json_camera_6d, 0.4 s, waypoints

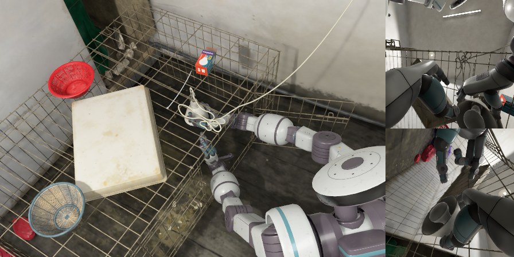R 21 -91 1850, -76 -61 21, -63 61 -49, 84, tips 21 7 153, 30 116 154, 5 106 154. L 48 47 1840, -47 -87 -16, 8 -22 97, 46, tips 22 -12 154, 22 -102 155, 8 -55 93. Camera 1975, -11 -54 -84
{"right": {"position": [0.021, -0.091, 1.850], "rotation": [-0.172, 0.503, 0.847, -0.625, 0.609, -0.489], "gripper": 0.084, "thumb": [0.021, 0.007, 0.153], "index": [0.030, 0.116, 0.154], "middle": [0.005, 0.106, 0.154]}, "left": {"position": [0.048, 0.047, 1.840], "rotation": [0.881, -0.441, -0.174, 0.079, -0.225, 0.971], "gripper": 0.046, "thumb": [0.022, -0.012, 0.154], "index": [0.022, -0.102, 0.155], "middle": [0.008, -0.055, 0.093]}}

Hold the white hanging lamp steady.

{"right": {"position": [0.023, -0.079, 1.838], "rotation": [-0.174, 0.638, 0.751, -0.541, 0.575, -0.614], "gripper": 0.069, "thumb": [0.022, 0.022, 0.153], "index": [0.030, 0.106, 0.155], "middle": [0.006, 0.104, 0.154]}, "left": {"position": [0.048, 0.047, 1.840], "rotation": [0.881, -0.441, -0.174, 0.080, -0.225, 0.971], "gripper": 0.045, "thumb": [0.022, -0.013, 0.154], "index": [0.022, -0.102, 0.155], "middle": [0.009, -0.054, 0.093]}}
